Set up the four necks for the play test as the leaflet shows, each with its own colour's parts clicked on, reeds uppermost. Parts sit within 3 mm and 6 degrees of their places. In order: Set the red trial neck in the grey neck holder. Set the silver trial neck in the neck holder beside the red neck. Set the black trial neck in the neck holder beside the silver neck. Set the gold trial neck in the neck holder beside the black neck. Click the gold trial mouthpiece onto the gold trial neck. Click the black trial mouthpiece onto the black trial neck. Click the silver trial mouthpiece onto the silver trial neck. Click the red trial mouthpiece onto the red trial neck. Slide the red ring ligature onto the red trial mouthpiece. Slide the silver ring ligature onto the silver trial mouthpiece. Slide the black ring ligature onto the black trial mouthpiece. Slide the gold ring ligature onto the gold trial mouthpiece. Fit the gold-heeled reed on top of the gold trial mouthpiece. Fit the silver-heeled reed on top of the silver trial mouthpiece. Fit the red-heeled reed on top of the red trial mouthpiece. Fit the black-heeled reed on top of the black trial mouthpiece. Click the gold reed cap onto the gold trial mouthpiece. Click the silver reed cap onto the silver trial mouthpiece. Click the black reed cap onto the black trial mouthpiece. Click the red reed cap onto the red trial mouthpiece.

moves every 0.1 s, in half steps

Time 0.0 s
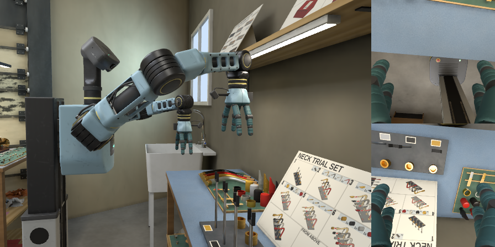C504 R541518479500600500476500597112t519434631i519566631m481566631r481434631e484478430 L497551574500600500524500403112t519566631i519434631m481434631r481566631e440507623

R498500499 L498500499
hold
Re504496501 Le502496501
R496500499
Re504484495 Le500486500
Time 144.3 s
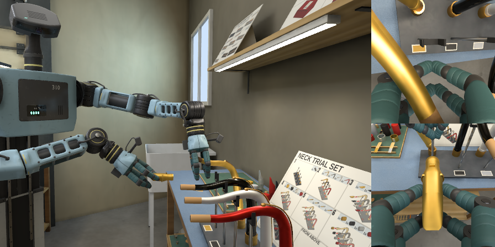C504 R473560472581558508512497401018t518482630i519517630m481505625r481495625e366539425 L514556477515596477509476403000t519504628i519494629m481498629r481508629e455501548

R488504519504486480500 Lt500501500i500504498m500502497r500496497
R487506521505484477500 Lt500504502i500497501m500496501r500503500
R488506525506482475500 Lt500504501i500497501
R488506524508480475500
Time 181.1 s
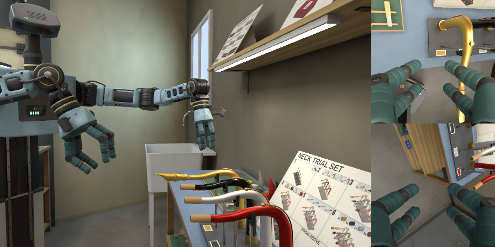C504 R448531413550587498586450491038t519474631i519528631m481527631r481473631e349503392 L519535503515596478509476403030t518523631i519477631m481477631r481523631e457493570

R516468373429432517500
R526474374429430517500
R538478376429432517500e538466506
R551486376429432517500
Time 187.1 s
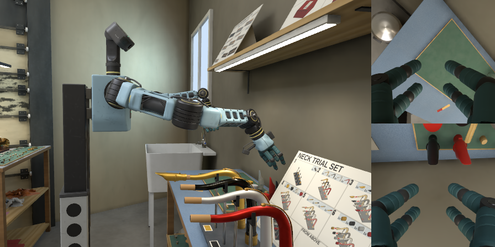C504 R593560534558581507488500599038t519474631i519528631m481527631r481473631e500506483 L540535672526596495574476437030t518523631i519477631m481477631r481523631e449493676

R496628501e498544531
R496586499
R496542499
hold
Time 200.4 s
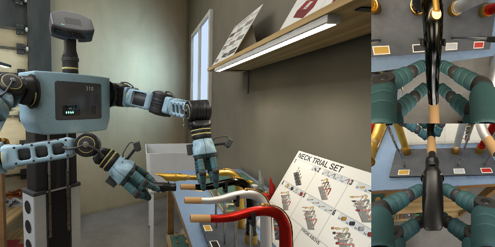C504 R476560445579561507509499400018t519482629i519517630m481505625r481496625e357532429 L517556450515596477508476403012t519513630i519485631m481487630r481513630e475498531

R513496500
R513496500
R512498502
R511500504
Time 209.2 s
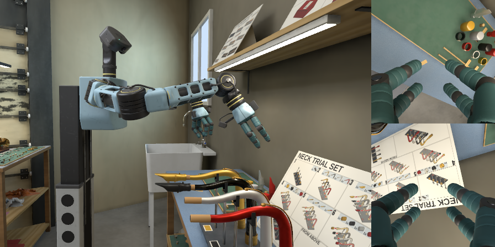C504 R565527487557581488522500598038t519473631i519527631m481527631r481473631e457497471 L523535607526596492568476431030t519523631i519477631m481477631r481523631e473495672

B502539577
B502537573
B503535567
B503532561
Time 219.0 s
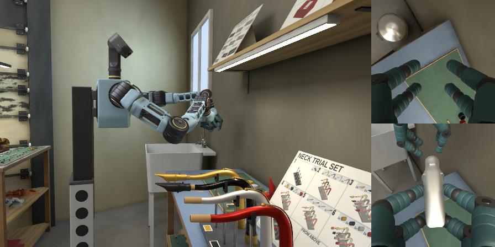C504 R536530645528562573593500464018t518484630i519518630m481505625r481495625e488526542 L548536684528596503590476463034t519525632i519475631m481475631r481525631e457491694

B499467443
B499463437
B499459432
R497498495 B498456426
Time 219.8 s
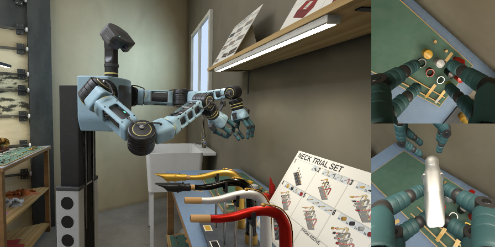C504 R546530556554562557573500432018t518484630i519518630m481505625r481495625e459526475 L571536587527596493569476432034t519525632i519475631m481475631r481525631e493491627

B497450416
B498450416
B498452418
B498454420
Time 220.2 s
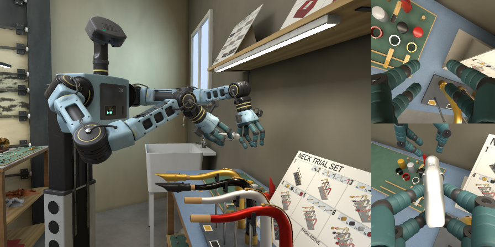C504 R532530494567562540551500414018t518484630i519518630m481505625r481495625e430526443 L564536516524596486547476415034t519525632i519475631m481475631r481525631e500491582

B498455424
L496498507498500499500 B498458429
B498461434
B498465440
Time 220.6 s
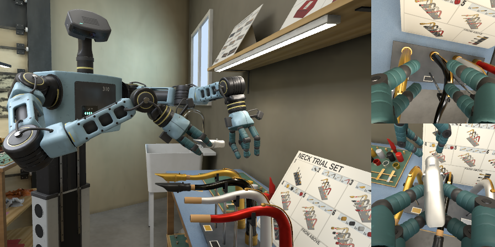C504 R509529450575562525532500405018t518484630i519518630m481505625r481495625e399526422 L546536465520596481528476407034t519525632i519475631m481475631r481525631e497491543

B499468446
B500473454
B500477461
B500482470
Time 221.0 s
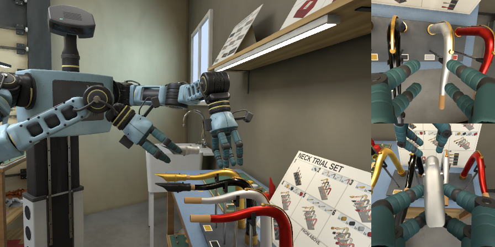C504 R489529424577562514518500402018t518484630i519518630m481505625r481495625e376526412 L528536434517596478515476404034t519525632i519475631m481475631r481525631e491491518

B500487478
B500493487
hold
Rt501530484i499453461
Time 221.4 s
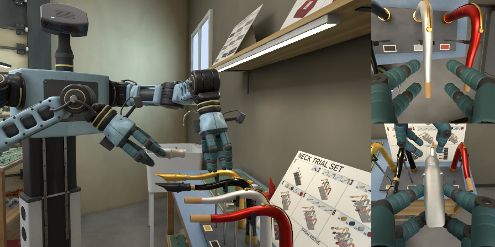C504 R482529416578562511514500401018t518484630i519518630m481505625r481495625e369526409 L521536424517596477510476404034t519525631i519475631m481475631r481525631e488491510

hold
hold
Ri499453460
hold
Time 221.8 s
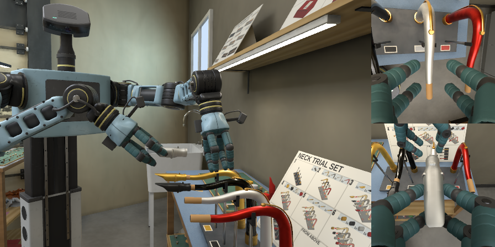C504 R483529417578562511514500401018t519484630i519518630m481505625r481495625e369526409 L522536425516596477511475404034t519525631i519475631m481475631r481525631e488491510

hold
hold
hold
R497522503 L491530501500502500500t500498500i500502500m500502500r500499500
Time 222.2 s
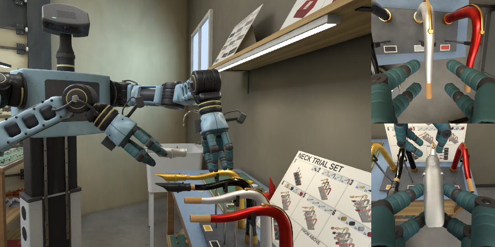C504 R483529417578562511514500401018t519484630i519518630m481505625r481495625e369526409 L522536425516596477511475404034t519525631i519475631m481475631r481525631e488491510

R492548504500502500500 L484562499500504500500t500490497i500514496m500514496r500486496
R488576505499504497500 L482584496t500497500i500503500m500503500r500497500
R486590504499504497500 L487584494500504500500t500488496i500517494m500517494r500483494
R484600505499504497500 L494572492t500503501i500496502m500496502r500504502
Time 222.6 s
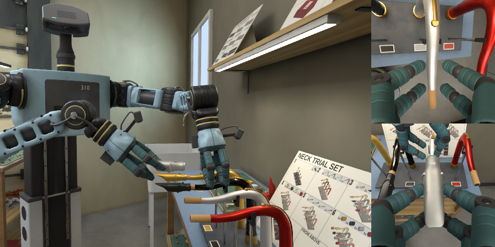C504 R481540417579561509512499401018t519484630i519518630m481505625r481495625e365530412 L520548424516596477509476403020t519519630i519483630m481483630r481517629e487496510

R484602503499504497500 L498556493
R486592504501504498500 L501532498i500491503m500491503
R488578505 L500514500r500505501
R492548506500502500500
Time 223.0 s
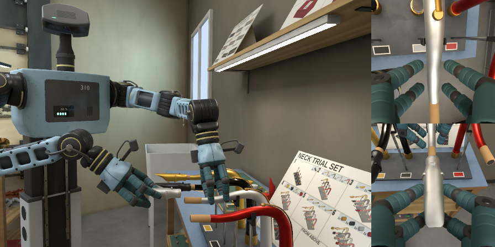C504 R479557417579560508510500401018t519484630i519518630m481505625r481495625e360536415 L520556423515596477508476403026t519522631i519479631m481479631r481521631e485499508

R494522504498502499500 Li500499500
hold
hold
hold
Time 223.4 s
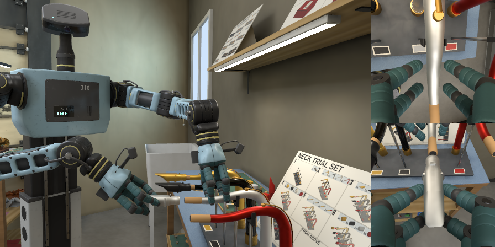C504 R479560418580560507509499400018t519484630i519518630m481505625r481495625e359537416 L520556423516596477508476403027t519522631i519478631m481478631r481522631e485499508

R499498502
hold
L497498503
hold
L495496503t500495500i500506500m500505500r500495500
hold
L497498503m500505500
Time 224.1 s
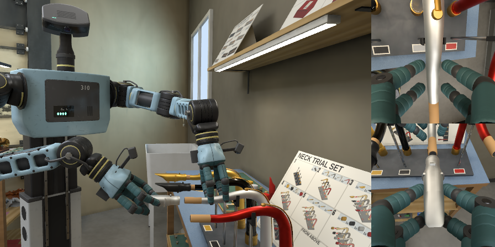C504 R479560418580560507509499400018t519484630i519518630m481505625r481495625e359537416 L520556422516596477508476403021t519519631i519482631m481481631r481519631e485499508

Lt500495500i500506500m500505500r500495500
Lt500495500i500506500m500505500r500495500
Lt499500500i500501500m500505500
Lt499499500i500503499m500501500r500499500
Lt500486494i500522490m500519491r500481491
Lt500474486i500537476m500535477r500465478
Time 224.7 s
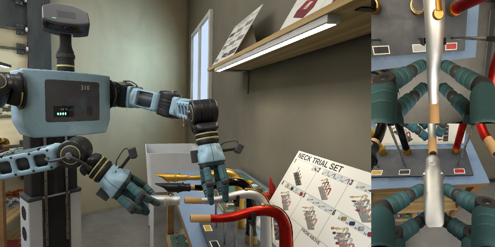C504 R479560418580560507509499400018t519484630i519518630m481505625r481495625e359537416 L520556422516596477508476403014t518516631i519485632m481486631r481515631e485499508

Lt500467479i500546464m500544465r500456465
Li500545464r500457466
Lt500469481
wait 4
L497496501
hold
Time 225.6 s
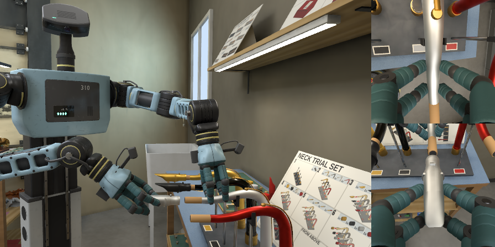C504 R479560418580560507509499400018t519484630i519518630m481505625r481495625e359537416 L520556422516596477508476403012t519514630i519486631m481487630r481513630e485499507

hold
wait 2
Rt500530484i499453460 L495498503
R502498501
R507496498500498500500
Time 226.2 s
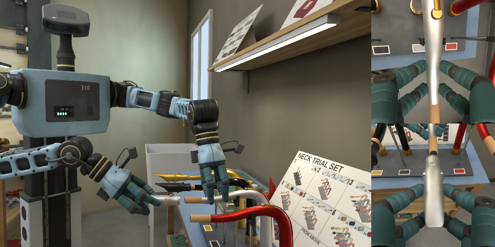C504 R479560418580560507509499400018t519483630i519518630m481505625r481495625e359537416 L520556422516596477508476403012t519514630i519486631m481487630r481513630e485499507

R511496497i499453460
R513496500i499453460
R512498502i499453460
R511498504i499453460
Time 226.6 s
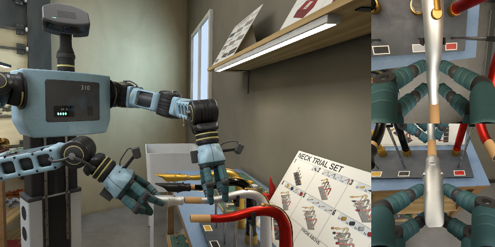C504 R481560417579560508510499401018t519483630i519518630m481505625r481495625e361537416 L520556422516596477508476403012t519514630i519486631m481487630r481513630e485499507

R511498504i499453459
R510498503 L495496503
hold
hold
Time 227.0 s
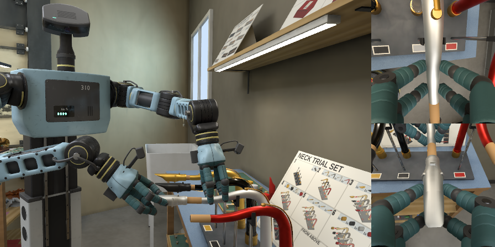C504 R483560417579560508510499401018t519483630i519518630m481505625r481495625e364537417 L520556422516596477508476403012t519514630i519486631m481487630r481513630e485499507

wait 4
R496498501
hold
hold
hold
R501498503 L494498504
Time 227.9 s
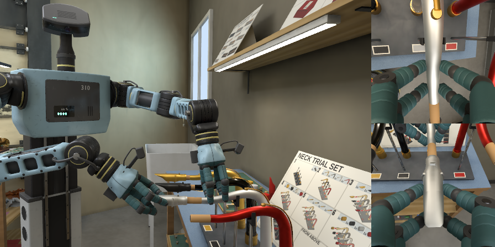C504 R483560417579560508510499401018t519483630i519517630m481505625r481495625e363537417 L520556422516596477508476403012t519514630i519486631m481487630r481513630e485499507

R507498504 L492498504
R513498504
R515498505 L491496503
R518498504500500500500 L489496503
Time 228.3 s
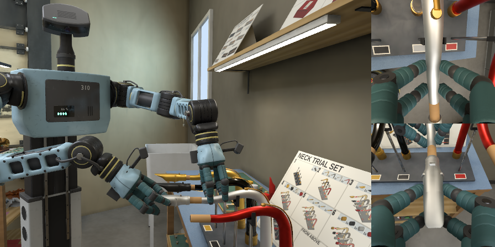C504 R485560418579560508511499401018t519483630i519517630m481505625r481495625e365537417 L520556422516596477508476403012t519514630i519486631m481487630r481513630e485499508

R524500504i499454460 L485498501
R525500506 L483498501499502502500
R520498504e525490500 L483496501
R519498506t500532480i500455465 L481498500
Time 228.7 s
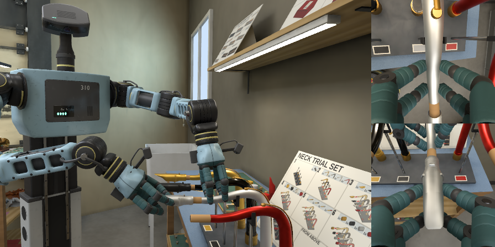C504 R488560418579560508511499401018t518483630i519517629m481505625r481495625e368536418 L519556422516596477508476403012t519514630i519486631m481488630r481514630e485499508

R522500505 L479498500
R525500506
R527500507 L477498499
hold
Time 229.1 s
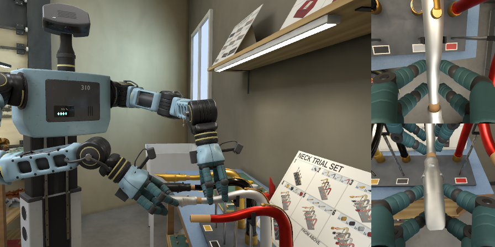C504 R490560418580560508511499401018t517483629i519518630m481505625r481495625e370536418 L519556422516596477508476403012t519514630i519486631m481488630r481514630e485499508

R511498506
hold
hold
R503498505t501517493i500473487m500483489r500517489 L489496501t500483492i500527486m500525487r500475487
R492498504t500499500i500499500m500501500r500501500 L497496503t500499500i500499500m500501500r500501500
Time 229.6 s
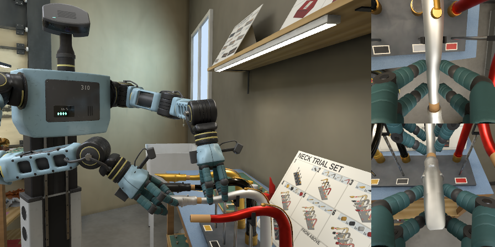C504 R490560418580560508511499401018t517483629i519518630m481505625r481495625e369536418 L519556422516596477508476403012t519514630i519486631m481487630r481514630e485499508

Rt500498500i500502500m500502500r500498500 L499496504t500502500i500498500m500498500r500502500
R489498501t500496500i500504500m500504500r500496500 L499494504t500504500i500496500m500496500r500504500
R471496499t500494501i500505500m500510502r500489502 L498476508t500507500i500492500m500492500r500507500
R447496495t501492502i500507501m500514504r500486504 L494452513t500508500i500492499m500491499r500507500
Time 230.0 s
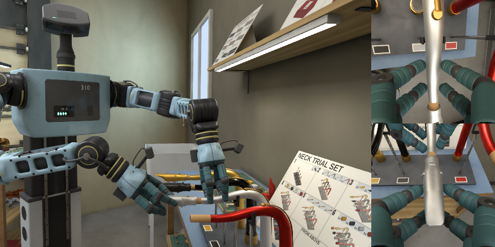C504 R488560418579560508511499401027t517479629i519522630m481510626r481491626e368536417 L519555422515596477508476403021t519518631i519481631m481483631r481518631e485499508

R423494492t501495502i500504501m500514504r500486504 L490422518t500505501i500495500m500494500
R409490490497498501500t501497501i500503501m500512503r500488503 L488404525
R409476483493494502500r500492502 L490402545
R416462473482490503500i500501500m500505501 L489414568
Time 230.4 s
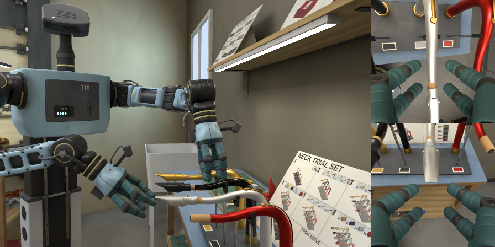C504 R474558416579561507511498401037t518473631i519526631m481524630r481476630e354535414 L518540426516596477508475403031t519524631i519476631m481477631r481523631e490493514

R426450455465480505500r500497501 L488434597
R432446438446470510500 L487450620
R434448424432460514500 L484458634
R437452415425454518500 L484462636
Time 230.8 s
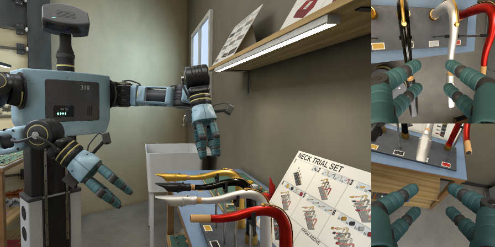C504 R462550406576565502527472408037t518473631i519527631m481526631r481474631e344526408 L516530444516596476508475404031t519524631i519476631m481477631r481523631e499491533

R443456408422452521500 L484468623
R450458406422452521500m500501500 L486472603
R459460407425452524500 L492484565
R465460407426450527500 L496492532
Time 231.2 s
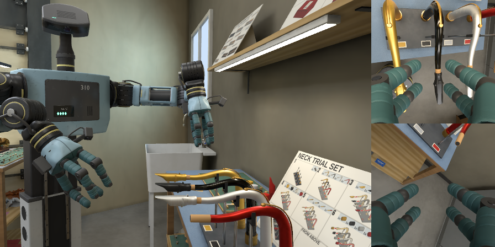C504 R453543390568573491555441440037t518473631i519527631m481527631r481474631e340516403 L513525462516596476508475404031t519524631i519476631m481477631r481523631e501491550

R471460407427450531500
R476460404428448534500
R480462405431448537500
R486460407433448539500
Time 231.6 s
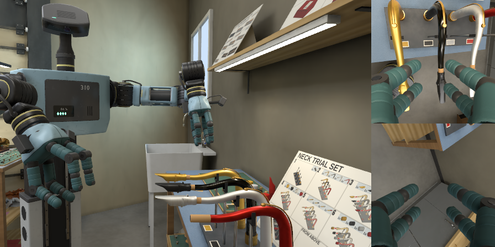C504 R448536373558578478578439488037t518473631i519527631m481527631r481474631e342509400 L514525463515596477508476403031t519524631i519476631m481477631r481523631e501491550

R495462412436446542500
R503462413437446545500
R513466414440444548500
R523470415444446549500
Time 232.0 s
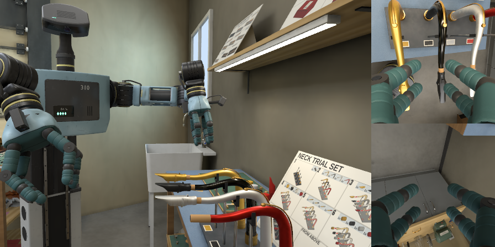C504 R448530357547581465587465534037t518473631i519527631m481527631r481474631e351504398 L513525463515596477508476403031t519524631i519476631m481477631r481523631e501490550

R530474426451450547500
R532480441460460540500
R524486466472474527500
hold
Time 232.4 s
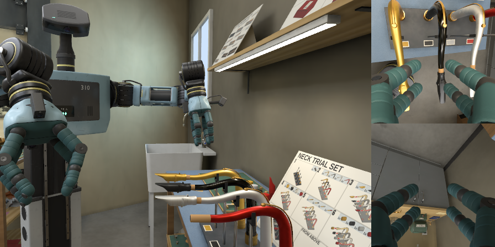C504 R453527345536582456579497561037t518473631i519527631m481527631r481474631e363499398 L514525463515596477508476403031t519524631i519476631m481477631r481523631e501490550

hold
hold
hold
R499500502
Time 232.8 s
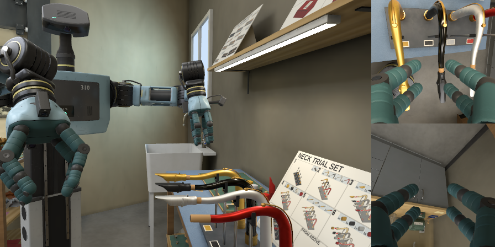C504 R453526344536582455578500562037t518473631i519527631m481527631r481474631e364499398 L513525463515596477508476403031t519524631i519476631m481477631r481523631e501490551

hold
L499500502
L500500500
hold
L499500502
